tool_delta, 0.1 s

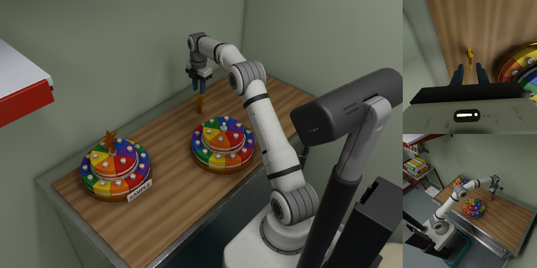R -10 904 1260, 0 100 0, 72 0 -69, 30. Base. Camera 1941, 0 68 73, 100 0 0

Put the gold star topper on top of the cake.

R501501512500500500500 B500500500
